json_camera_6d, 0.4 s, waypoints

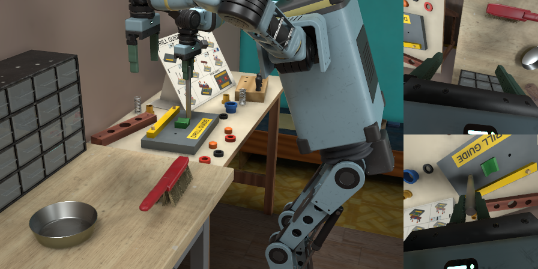R -51 -219 1945, 0 92 40, -54 34 -77, 20. L -152 -194 1397, 0 92 40, -35 38 -86, 110. Base. Camera 786, 0 -92 -40
{"right": {"position": [-0.051, -0.219, 1.945], "rotation": [0.843, 0.220, -0.491, -0.538, 0.337, -0.773], "gripper": 0.020}, "left": {"position": [-0.152, -0.194, 1.397], "rotation": [0.938, 0.140, -0.318, -0.347, 0.376, -0.859], "gripper": 0.110}, "base": [0.000, 0.000, 0.000]}

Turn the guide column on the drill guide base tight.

{"right": {"position": [-0.051, -0.217, 1.945], "rotation": [0.130, 0.396, -0.909, -0.992, 0.051, -0.119], "gripper": 0.000}, "left": {"position": [-0.152, -0.193, 1.397], "rotation": [0.938, 0.139, -0.318, -0.347, 0.375, -0.859], "gripper": 0.110}, "base": [0.000, 0.000, 0.000]}
